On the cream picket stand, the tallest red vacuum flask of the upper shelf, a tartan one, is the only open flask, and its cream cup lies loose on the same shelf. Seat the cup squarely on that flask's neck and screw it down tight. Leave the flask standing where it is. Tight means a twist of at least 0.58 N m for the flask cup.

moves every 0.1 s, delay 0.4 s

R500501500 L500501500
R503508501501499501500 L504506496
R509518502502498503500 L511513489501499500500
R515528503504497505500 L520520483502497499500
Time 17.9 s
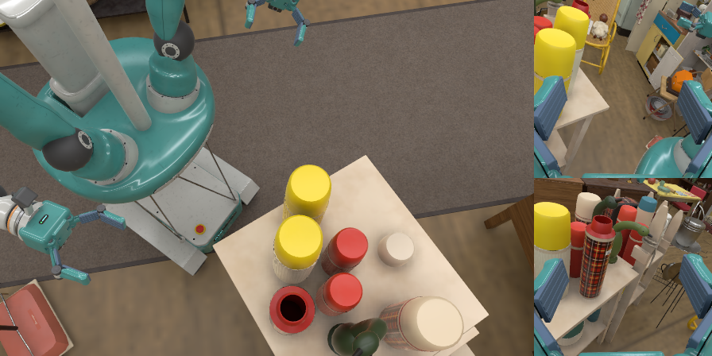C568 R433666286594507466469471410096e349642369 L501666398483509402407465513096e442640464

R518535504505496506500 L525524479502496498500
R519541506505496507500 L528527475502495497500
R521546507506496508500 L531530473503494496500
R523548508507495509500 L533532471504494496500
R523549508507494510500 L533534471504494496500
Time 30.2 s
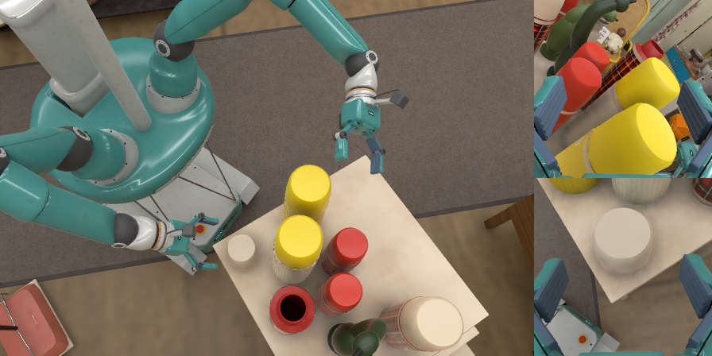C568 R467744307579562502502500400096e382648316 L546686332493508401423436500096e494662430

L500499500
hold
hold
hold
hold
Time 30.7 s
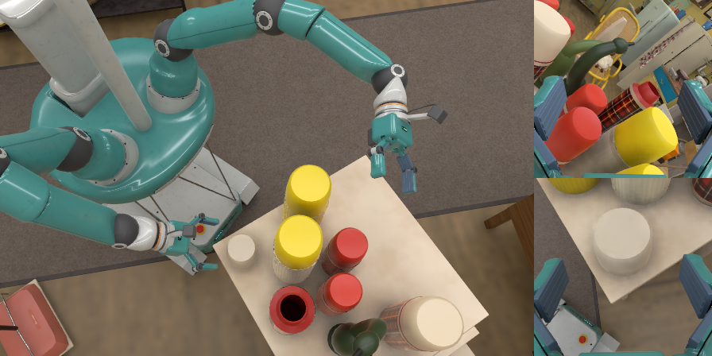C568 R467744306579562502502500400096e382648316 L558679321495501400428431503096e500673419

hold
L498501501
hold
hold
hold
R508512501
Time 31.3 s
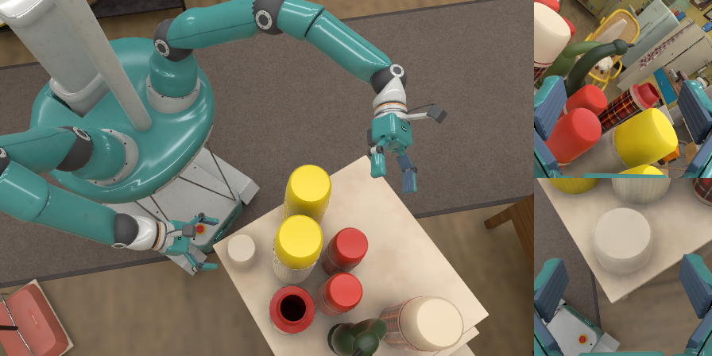C568 R467744307579562502502500400096e382648315 L558678321495500400428431503096e500673419

R517523501
R524531501
R526531500
R524528501
R520524501
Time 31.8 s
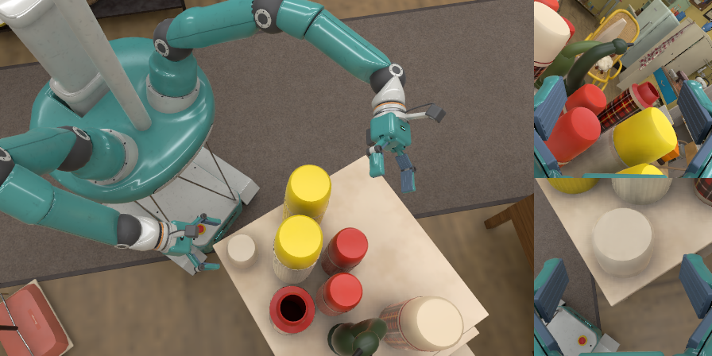C568 R469747307579562502502500400096e384649314 L557678321495500400428431503096e500673419

R516519501
R513514500
R507508500
hold
hold
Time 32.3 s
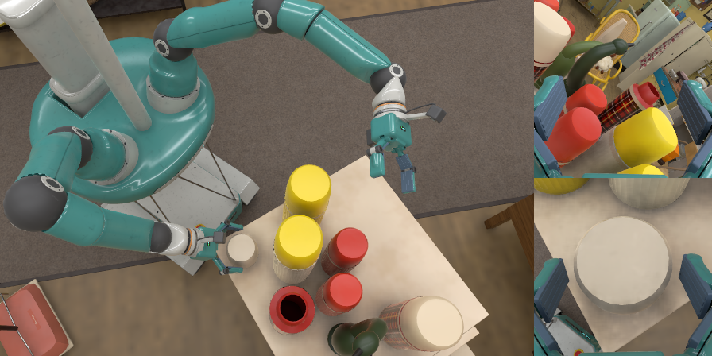C568 R481761307579562502503500400096e402660305 L557679321495500400428431503096e500673419

R499500501500501500471
hold
hold
hold
hold
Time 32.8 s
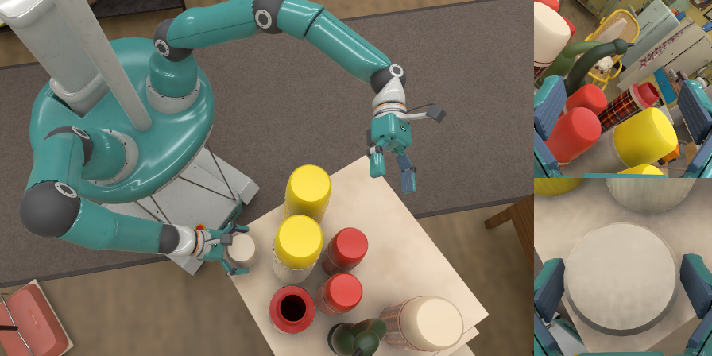C568 R484764307579562502502500400096e407664303 L557679321495500400428431503096e500673419

hold
R499499500
R499492500
R499483499
R500474498500501500500
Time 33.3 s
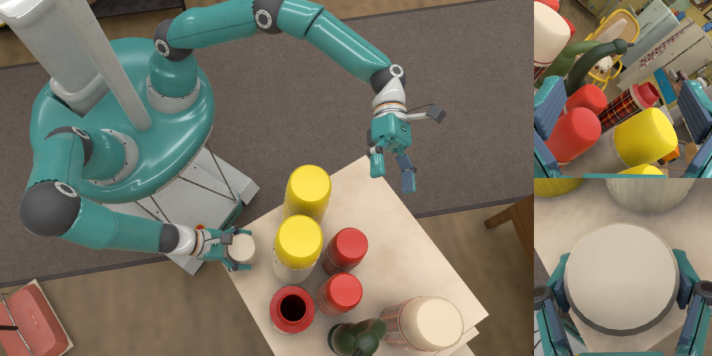C568 R484764307579562501502500400076e407664304 L557679321495500400428431503096e500673419

R501468496500503500500
R502462494500505500500
R502457493500506501500
R502453493500507501500
R503451494501508501500
